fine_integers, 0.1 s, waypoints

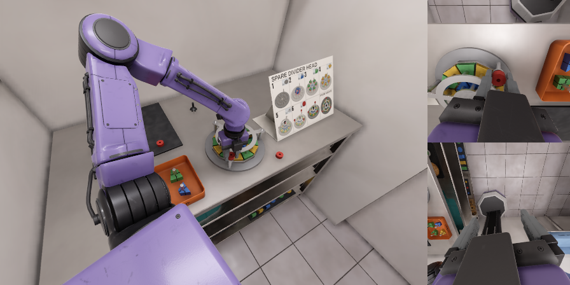R 388 -170 385, 0 0 -100, 0 -100 0, 94. L 407 350 92, 0 0 -100, -94 35 0, 31. Base. Head 52 48. Camera 99 62 628, 41 53 -74, 79 -62 0
38807,-16987,38483,-31397,-21,-5,9400,40738,34992,9182,-17948,25766,42,3071,0,0,0,9064,8375

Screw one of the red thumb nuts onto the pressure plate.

38875,-16930,38460,-31399,-13,-5,9400,40740,34966,9205,-17053,26440,30,39,-3,-3,5,8906,8342
